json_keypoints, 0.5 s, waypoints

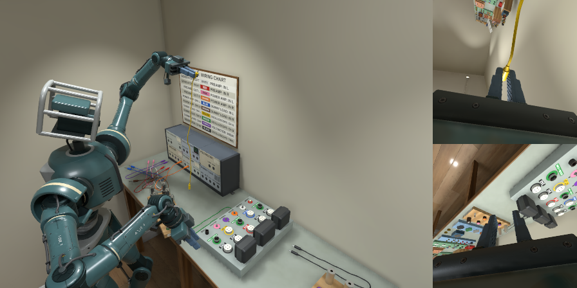R 483 -221 1065, 49 9 -87, -17 98 0, 29. L 464 240 1552, 79 -56 -25, 58 81 0, 10. Base. Camera 579 -894 1779, -2 90 -44, 100 1 -2
{"right": {"points": [424.5, -231.5, 1169.2, 487.1, -245.1, 1064.9, 478.8, -197.3, 1064.9]}, "left": {"points": [369.4, 307.4, 1582.0, 472.8, 252.3, 1551.8, 455.3, 227.8, 1551.8]}, "base": [0.0, 0.0, 0.000]}

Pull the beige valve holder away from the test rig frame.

{"left": {"points": [405.9, 330.6, 1514.7, 505.2, 271.5, 1480.9, 493.5, 255.3, 1480.9]}, "base": [0.0, 0.0, 0.001]}
